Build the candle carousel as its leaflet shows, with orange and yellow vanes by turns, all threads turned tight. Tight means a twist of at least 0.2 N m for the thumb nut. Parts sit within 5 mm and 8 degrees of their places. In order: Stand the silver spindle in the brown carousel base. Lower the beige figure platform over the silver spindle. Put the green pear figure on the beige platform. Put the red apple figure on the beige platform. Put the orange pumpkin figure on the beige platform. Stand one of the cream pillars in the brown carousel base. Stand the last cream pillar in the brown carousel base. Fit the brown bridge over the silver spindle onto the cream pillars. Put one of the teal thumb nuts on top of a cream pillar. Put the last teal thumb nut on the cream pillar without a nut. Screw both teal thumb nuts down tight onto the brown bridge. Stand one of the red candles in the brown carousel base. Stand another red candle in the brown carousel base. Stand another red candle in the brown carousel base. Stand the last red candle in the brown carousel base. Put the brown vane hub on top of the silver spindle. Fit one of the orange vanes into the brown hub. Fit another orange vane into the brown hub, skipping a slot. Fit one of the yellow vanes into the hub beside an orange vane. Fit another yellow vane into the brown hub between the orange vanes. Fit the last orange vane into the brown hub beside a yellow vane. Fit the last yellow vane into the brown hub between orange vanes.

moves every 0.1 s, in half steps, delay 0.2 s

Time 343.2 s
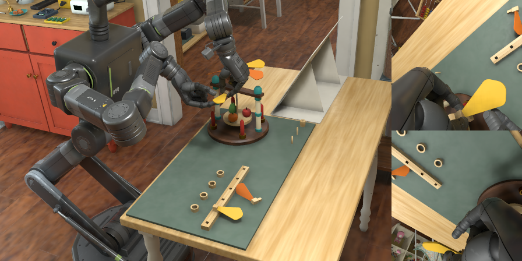C531 R497682592594512468493598516010t515529624i515565625m507544569r490540564l478539558e439665534 L511681598466589531416456533001t515466624i517444626m506455563r490458556l478458551e503628671

R452504440533516519500m500500502 L501492516501498494500
R462504432537520519500m500500502 L505480536500498490500
R472504434537524519500m500500502 L511468559500494480500
R477506437539528522500 L516460578500490469500e489456571
R489512441537530521500 L518458589499488461500e481452578
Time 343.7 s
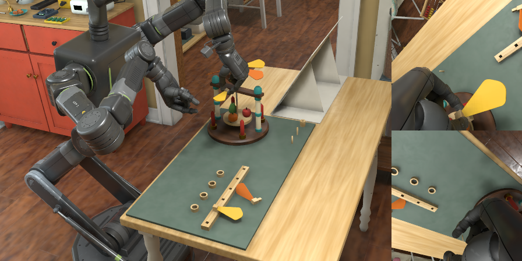C531 R483683578585536462483588545011t515528624i515566625m507543573r490540566l478539559e419667521 L512679603471591531413461531001t515466624i517444626m506455563r490457556l478458551e503624678

R499518443535534519500 L517462593500488459500e479458579
R514524448531538518500 L516472587499488463500t504485495e482470574
R525528456529538520500 L516482574497490471500e486482563
R535534466527542519500 L512498555499494482500
R544536474525544519500 L507512536500498490500
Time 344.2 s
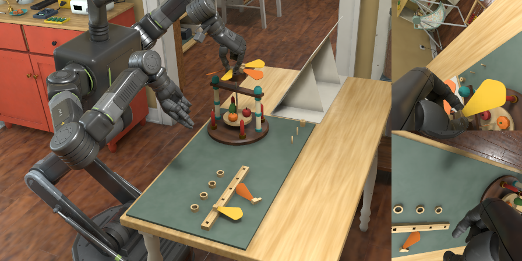C531 R481688563566561456486567573011t515528624i515566625m507543574r490540566l478539559e409671517 L517670623497596528403491522001t515466624i517444626m506455563r490457556l478458551e499615695

R548534483519546516500 L503510517501498496500
R549536487517548517500
R550534493513548515500
R554536496510548514500
R557534499505548515500 L497498504
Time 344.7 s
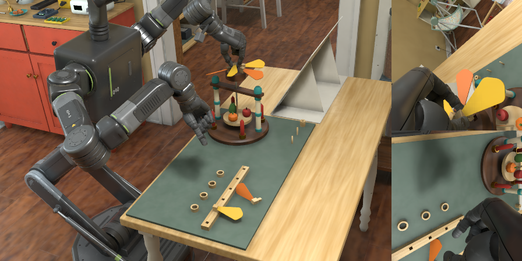C531 R493700555529582451513548587011t515528624i515566625m507543574r490540566l478539559e420676522 L519672631505596527402500519001t516466624i517444626m506455563r490457556l478458551e498615702

R559536501501550515500
R559538501497548514500
R559542499495548513500
R562546497491546513500
R562550494490542510500
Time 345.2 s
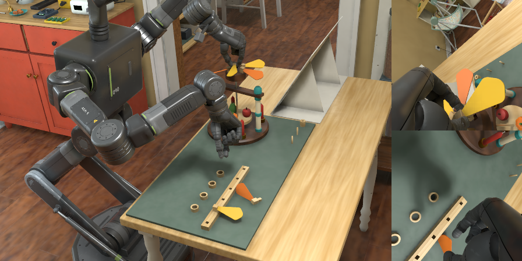C531 R508711554493585448543549575011t515528624i515566625m507543574r490540566l478539559e437677533 L519672632505596527402500519001t516466624i517444626m506455563r490457556l478458551e498615702

R557554490488538510500
R547554489488532508500
R529546487491520504500
R511534486493512503500
R502518490
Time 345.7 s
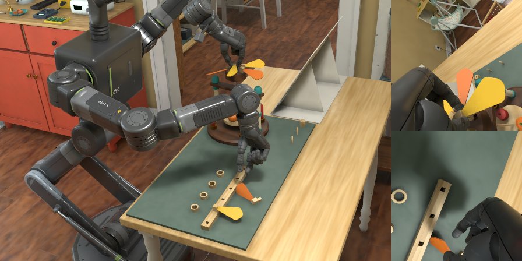C531 R521726552465579449561560552011t515528624i515566625m507543574r490540566l478539559e451678548 L519672632505596527402500519001t516466624i517444626m506455563r490457556l478458551e498615702

hold
L498498500
hold
hold
hold
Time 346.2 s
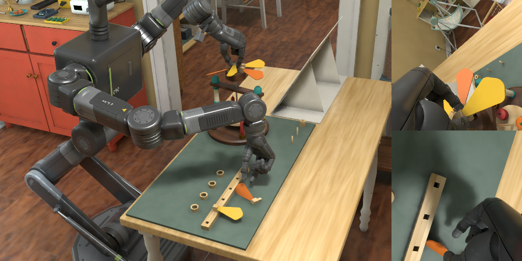C531 R522729550463577448562562548011t515528624i515566625m507543574r490540566l478539559e451679549 L519672632505596527402500519001t516466624i517444626m506455563r490457556l478458551e498615702

hold
L496498499
hold
L498498500
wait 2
L498500502499498496500
L496502501497498493500
L496504501497498495500
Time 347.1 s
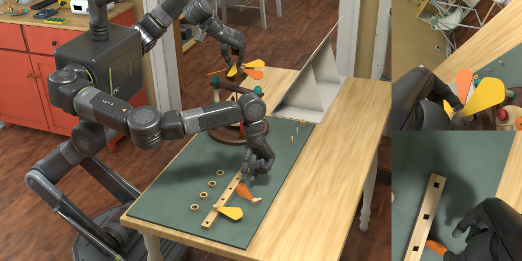C531 R522729550463577448562562548011t515528624i515566625m507543574r490540566l478539559e451679549 L519672631505596527402500519001t516466624i517444626m506455563r490457556l478458551e498615702

L498506502499498496500
L498510500
L498512500500498500500
hold
hold
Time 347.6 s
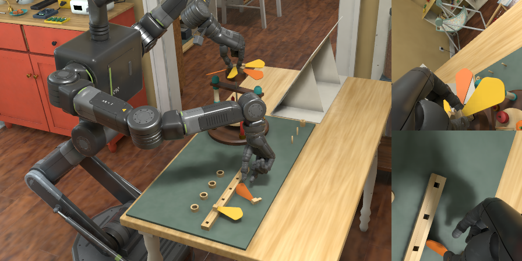C531 R522729550463577448562562548011t515528624i515566625m507543574r490540566l478539559e451679549 L519674631509596526402504517001t516466624i517444626m506455563r490457556l478458551e498616701

hold
hold
hold
R491510492 L498504500
R487520485t500503500i500497500 L498508500
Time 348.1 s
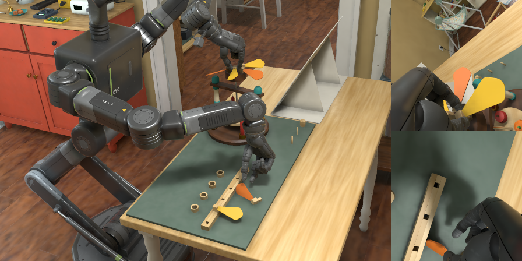C531 R522729550463577448562562548011t515528624i515566625m507543574r490540566l478539559e451679549 L519675631508596526401504517001t516466624i517444626m506455563r490457556l478458551e499616701

R483524483t500505500i500495500 L496510499
R487522485i500495500 L496508499
R490514490t500504500i501495500 L496506499t504485495i501514495
Rt500504500i501495500
Rt500504500i501495500
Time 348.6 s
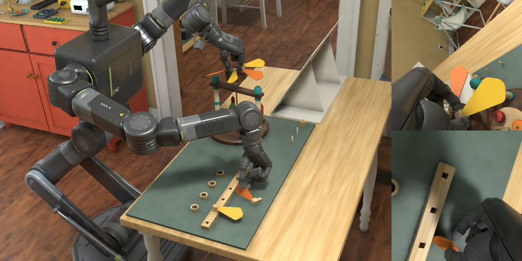C531 R519735546463577448562562548003t515533624i516560626m507543574r490540566l478539559e448682545 L519677631508596526401504517001t516466624i517444626m506455563r490457556l478458551e499617701

Rt500504500i500495500 L498498502
Rt500504500i500495500
R498498500t499504500i500495500
Rt500501500
Rt500506498i501493497r500500499
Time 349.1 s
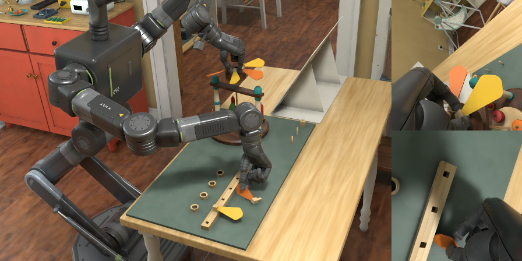C531 R519735546463577448562562548000t515538625i516554626m507543574r490540566l478539559e448682545 L519677631508596526401504517001t517465624i516444626m507455563r490457556l478458551e499617701

Rt501512495i502490496m500500497r500500497l501500497
Rt502517494i502488495
Rt502517493i502490495m500500497r500500497
R498494502t502516495m500500497r500500497l501501498 Lt502486495
R498480502m500500497l501501498
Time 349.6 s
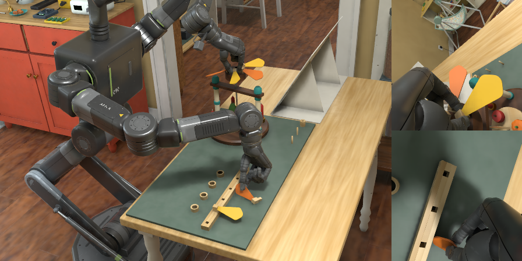C531 R519735546463577448562562548000t515537625i517550625m507543571r490540563l479539557e448682545 L519677631508596526401504517001t517465624i516444626m507455563r490457556l478458551e499617701

R498462500m500500497r500500497l500500498
R498454500t502516494i501491496m500500497l500500498
R498458502m500500497r500501497l500500498
R498476502
R498490500t503516494m500501498r500501498l500501498
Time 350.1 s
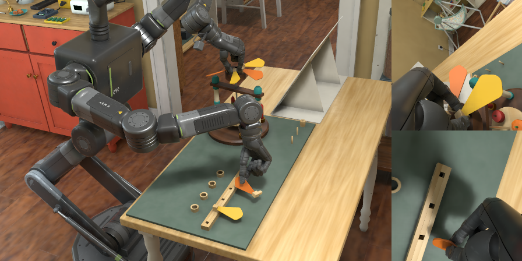C531 R519727547463577448562562548000t515537625i517549625m507544566r490540559l479540553e448678545 L519677631508596526401504517001t517465624i516444626m507455563r490457556l478458551e499617701

R498498500
Rm500501498r499501499
Rt503521492i502489495l500501499 Lt501490497i502511496
Rt504525489i503484492r499501499 Lt500496499i500504499
Rt504526489r500501499 Lt500501500i500499500
Ri503482491 Lt500501500i500499500
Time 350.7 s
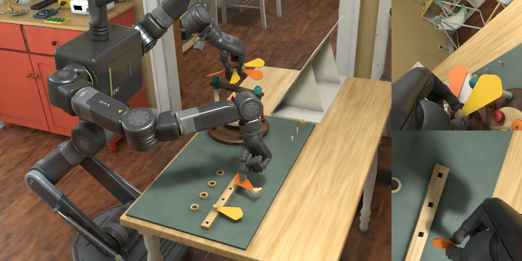C531 R519726546463577448562562548000t515537624i517549625m507545563r490542557l478541551e448678545 L519677631508596526401504517001t517466624i516444626m507455563r490457556l478458551e499617701

Rt504521491i503479490 Lt501502500i500498500
Lt501502500i500498500
Ri503478489 Lt500504500i499496500
Lt499503500i499495500m500500502r500501502l500501501
R498496502 Lt499500500m500502504r500502504l501502503
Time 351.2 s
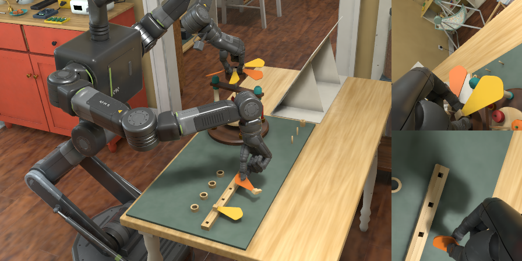C531 R519726546463577448562562548000t515541623i517552626m507545563r490543556l478542551e448678545 L519677631508596526401504517006t517469624i516441626m507455563r490457556l478458551e499617701

R494492511501494496500 Lt499498500i500498499m500501507r500503505l501503504
R489488524501486492500 Li500500499m500500504r500501506l501501505
R485482536502476490500 Lt499499500m500500502
R484478544501468486500 L498494500t499500500m500500502r500500504l500500503
R481478545499458484500 L496480497m500499503r500500502
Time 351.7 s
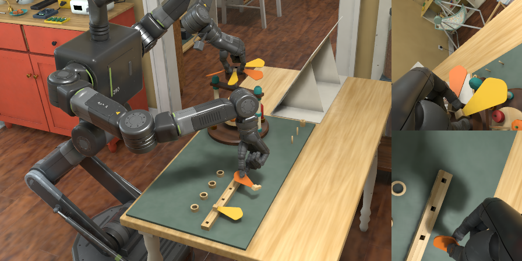C531 R518724551472579446559559555000t515541623i516552625m507545563r490543556l478542551e445679541 L519677631508596526401504517008t516469624i515437625m507456569r490459563l479461557e499617701

R479480545497452483500 L496464491t500503500i500497500m499499503r500500502l500500502
R480480543493452484500 L495452483502504500500t500504500
R480482541489452484500e479494480 L493448472506508503500m500500502e484480477
R482484539485452485500 L495454452509514506500e486482455
R483484537480454486500 L497466430515522509500m500501501e492492433
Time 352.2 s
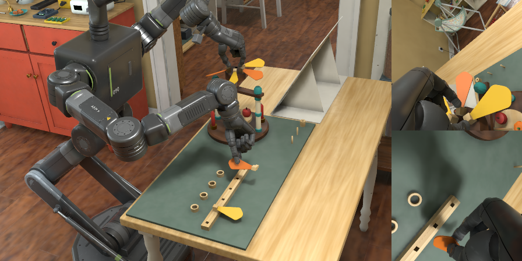C531 R515719561506578438543554572000t515541623i516552625m507545563r490543556l478542551e440680536 L519670629508596527402503518012t515472624i515434625m506456573r490459566l478461559e498615699

R483486537476454485500 L502486417520528514500e500508416
R483488535474456485500 L502508413521532516500e503520409
R485486536470458486500t506520491i504479490 L502530417521534518500e506532414
R483486537466460487500 L502544425523536521500e508542416
R482488539462464487500 L502556437522536523500e509550420
